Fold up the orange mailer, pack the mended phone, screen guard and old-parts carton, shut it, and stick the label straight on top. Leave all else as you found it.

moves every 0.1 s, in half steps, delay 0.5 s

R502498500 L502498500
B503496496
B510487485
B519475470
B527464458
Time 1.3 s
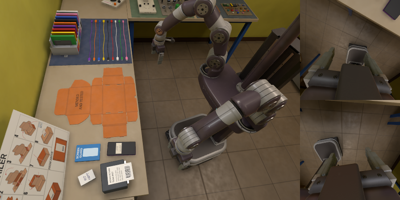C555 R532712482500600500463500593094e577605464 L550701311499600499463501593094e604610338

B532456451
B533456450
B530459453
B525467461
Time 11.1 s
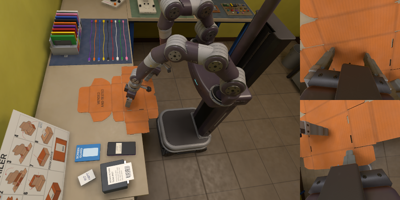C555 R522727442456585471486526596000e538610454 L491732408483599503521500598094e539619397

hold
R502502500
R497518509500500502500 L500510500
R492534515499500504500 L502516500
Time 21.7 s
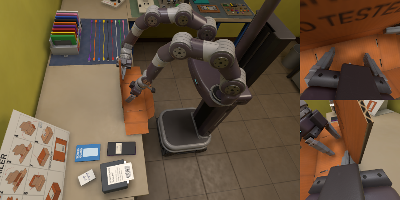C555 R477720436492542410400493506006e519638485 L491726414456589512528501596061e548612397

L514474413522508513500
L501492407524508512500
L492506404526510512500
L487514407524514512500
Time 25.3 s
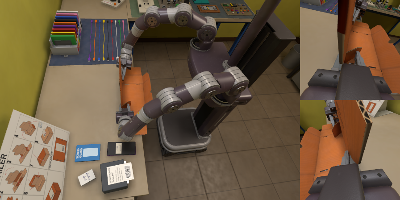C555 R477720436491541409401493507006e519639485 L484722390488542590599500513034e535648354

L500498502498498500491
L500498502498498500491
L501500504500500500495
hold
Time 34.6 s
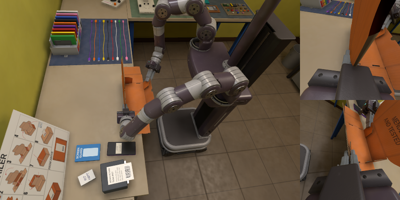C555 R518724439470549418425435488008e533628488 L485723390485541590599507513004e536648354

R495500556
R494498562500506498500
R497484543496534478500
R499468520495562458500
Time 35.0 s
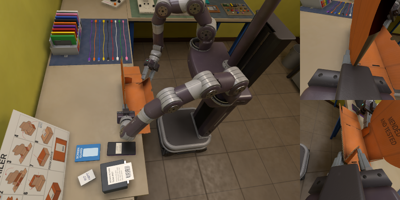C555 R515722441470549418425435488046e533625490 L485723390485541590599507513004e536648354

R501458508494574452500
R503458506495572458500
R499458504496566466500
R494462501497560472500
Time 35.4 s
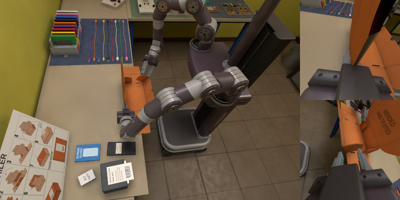C555 R514720452465550421421439497045e535623499 L485723390485541590599506513004e536648354

R485472492496556478500
R477482482493552483500
R472494476492550487500
R471502474490550489500
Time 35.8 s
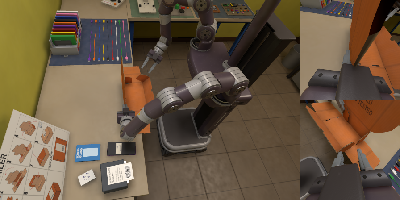C555 R513712454446562443416467543045e541608489 L485723390485541590599507513004e536648354

R471506474486550490500
R473508474485552492500
R473508474481556497500
R478508475482554499500
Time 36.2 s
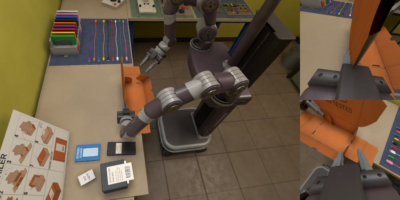C555 R509708450437568464436481575045e544600472 L485723390485541590599507513004e536648354

R485504484488536500500
hold
hold
hold
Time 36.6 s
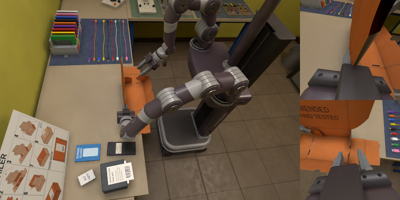C555 R503710444430569482469494595045e546601456 L485723390485541590599507513004e536648354

hold
hold
R501500506
hold
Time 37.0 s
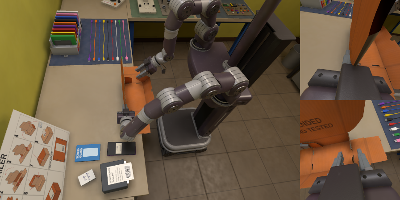C555 R501711442428568489485500599045e547603451 L485723390485541590599507513004e536648354

hold
hold
R494528501500498500500 L500500500497500496500
R488558500 L498500500499500492500
R486568500 L496500501500500488500
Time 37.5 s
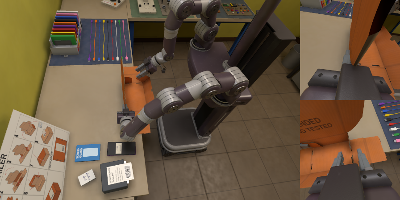C555 R501711443428568489484499599045e546603451 L485723390485541590599507513004e536648354

R486558500 L496500501498500490500
R478536500500498498500 L498498500497500494500
R467518497
R459508495499500496500
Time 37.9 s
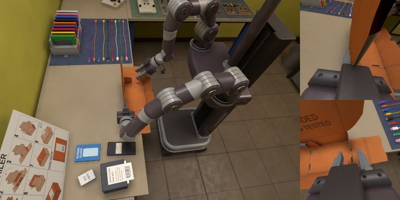C555 R499717443428568489484499599045e543609450 L485723390487541590599503513004e536649354

R461508494501500494500
R465512496501500496500
R475514496501500496500
R486514498
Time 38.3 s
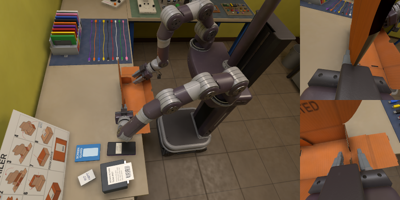C555 R493726442429569488483499599045e538617450 L484723390489541591599498513004e535650354

R492514501500500498500
hold
hold
hold
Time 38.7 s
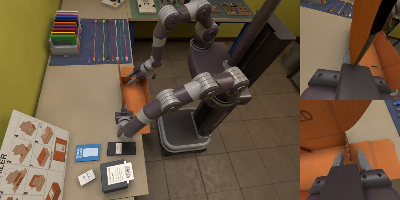C555 R486727440432572489483499598045e535618451 L484723390489541591599498513004e535650354

R505500503500500502486
R504496501500500502476
R504494501
hold
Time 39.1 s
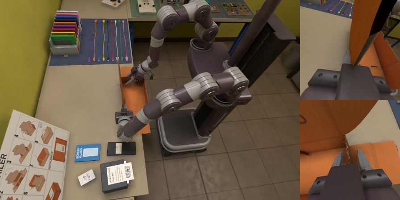C555 R484729440433574489483500599045e534619452 L484723390489541591599498513004e535650354

hold
hold
hold
R500500502500500500478
hold
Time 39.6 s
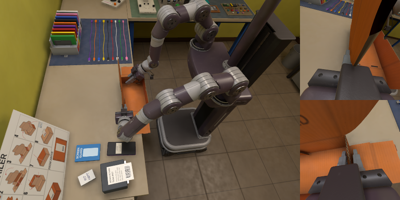C555 R485728440433574489483499599021e535618452 L484723390489541590599498513004e535650354

hold
hold
hold
hold
L506498497494496503518
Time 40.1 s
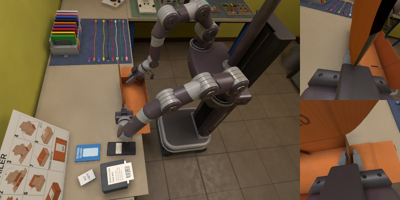C555 R485728440433574489483499599007e535618452 L484723390489541590599498513004e535650354

L513496492492492503500
R500500502500502502500 L518496485490494502500
L520498476488498500513
L523498458484500499500
L531496442479502497494
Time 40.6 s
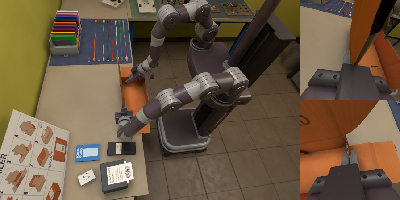C555 R485728440433574488482500598007e535618452 L484723390488542590599498514009e535649354

L552494445480502501500
L575494453483500505500
L589494461485500505500
L592494465487500504470
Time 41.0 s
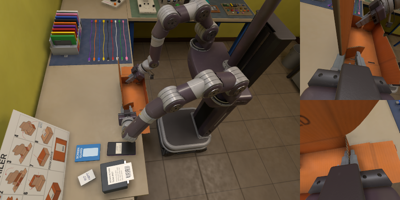C555 R485728440433573489483500599007e535618452 L488723384485549586598500517035e537641351

L593496473488500504500
L595500486492502503500
L598502502496502501500
L590504518
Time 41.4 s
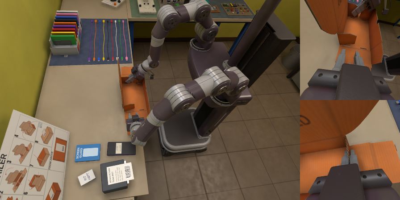C555 R485728440433573489483500599007e535618452 L503722373483560579598505517029e543629345

L553504550
L510500575
L473496557
L451494524
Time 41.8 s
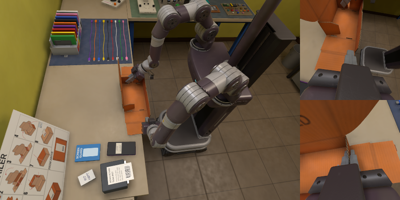C555 R485728440433573489483500599007e535618452 L523722369481564575598509517000e552621339

L441494512500500500500
L444494519500500500516
L473496533
L499498543500500502534
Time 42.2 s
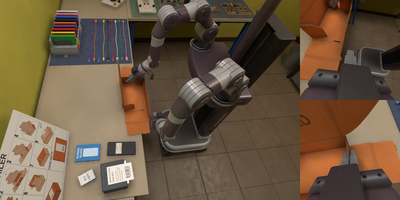C555 R485728440433574489483500599007e535618451 L526723380482564575598508517000e551619345

L508500551
L501498555500498500503
L498500549
L500500535500500500480
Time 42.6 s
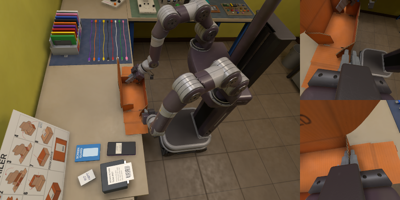C555 R484728440433574489484500599007e535618452 L516722384483564575598507516016e546620351

L507498519
L513498508500500502474
hold
L502500502
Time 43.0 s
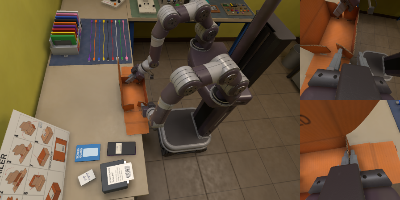C555 R484728440433573489483500599007e535618452 L516722395482564575598508517048e544619358

hold
L500498502
L494498499
L485498496500502500519
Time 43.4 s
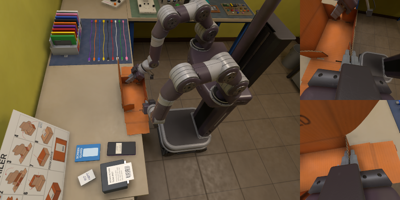C555 R485728440433573489483500599007e535618452 L518722398481564575598508517007e544619359

L481498493
L482498489500500500534
L494498475
L504498461
L512498447
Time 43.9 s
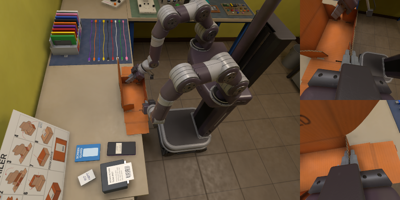C555 R484728440433573489484500599007e535618451 L516722397482564575598508516012e544619359

L515498441500496498460
L517494455507476493460
L518490471516456489466
L517486477520446487500
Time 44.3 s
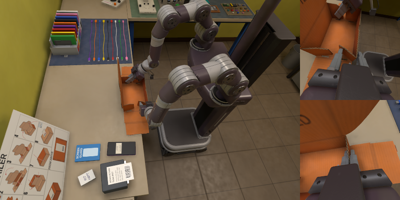C555 R484728440433573489483500599007e535618452 L514722392482564575598508516046e544620356

L517486477522442484500
L523488468525426478500
L530492459528410473500
L534506458524408472500
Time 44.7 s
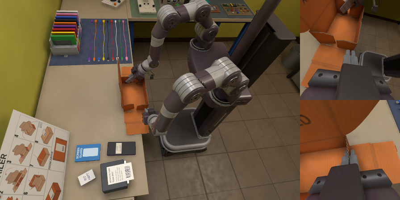C555 R484728440433573489483500599007e535618452 L518721382472560575594502533000e549620347

L532522462516416473500
L529536467506426473500
L527542469498436474500
L528546471488446476500
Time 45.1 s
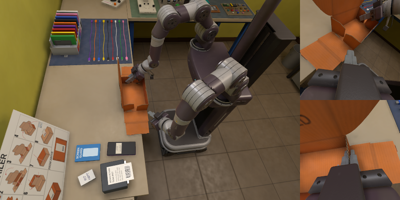C555 R484728440433573489483500599007e535618452 L523719374442554562562479576000e558619339

L526542473482458479500
L518524485488476486500
L508508497
hold
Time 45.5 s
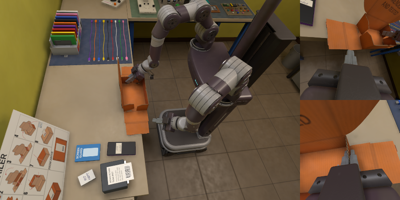C555 R485728440433573489483500599007e535618452 L529726367427563528506466594000e560622340

L500498502498500500500
hold
hold
L471526497500502500500
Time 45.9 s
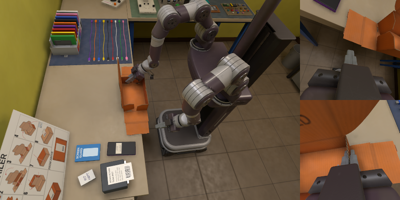C555 R485728440433573489484500599007e535618451 L533731363431572508484473595000e557625347

L444552491500504500500
L436560490
L444550491502500500500
L468494493508500501500
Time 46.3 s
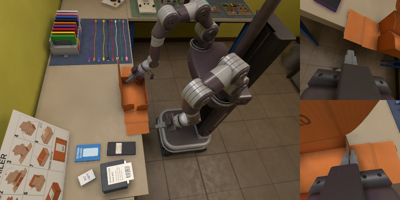C555 R485728440433573489483500599007e535618452 L533731363431572507484474595000e556625347

L489434496519500503500
L499402504527500506500
L497398517531500505500
L491398534531500505500
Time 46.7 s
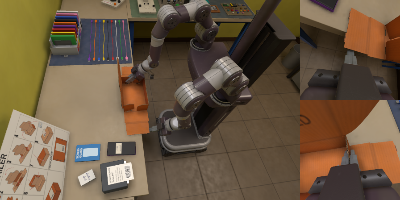C555 R485728440433574489483500599007e535618452 L520743361431572509485473595000e550634350

L483400547532500507500
L467410558523500504500
L450422565511502502500
L432440570505502503500
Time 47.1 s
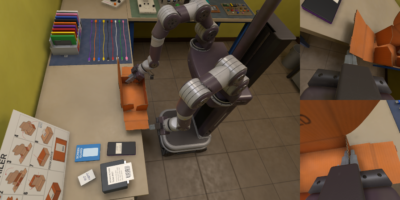C555 R485728440433573489484500599007e535618452 L519726362429567521486457589000e555619346

L426456567
L453476544
L485490517
hold
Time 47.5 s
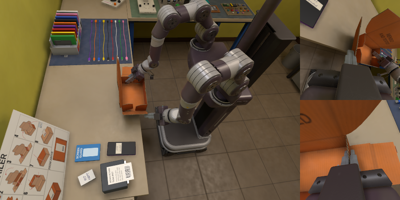C555 R484728440433574490485500599007e535618451 L512708373428562531486444582000e556603356

hold
L470506515500504500500
L444514529500508500516
L448526531500508500500
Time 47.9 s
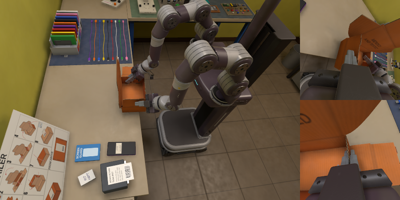C555 R484728440433574489484500599007e535618451 L502702382427561532487443581000e554599367

L467534524500504500536
L483542519
L490544516498498500516
L497542509490498500500
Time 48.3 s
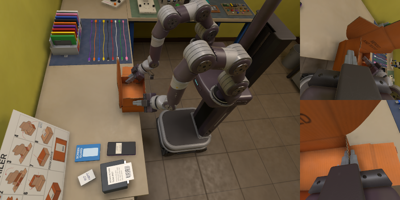C555 R485728440433574489484500599007e535618451 L495703385428561534490443581005e551601369

L500538502479500497500
L502534498469500497500
L503528495463500496493
L503522495459500495500
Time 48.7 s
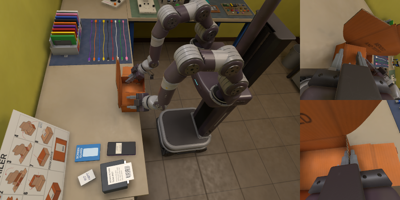C555 R485728441433574489484500599007e535618452 L490712389429561535491443581058e545609371

R502500500 L505520493454498493500
L505518493454500493500
L503512495455500495500
L504512497453500496500
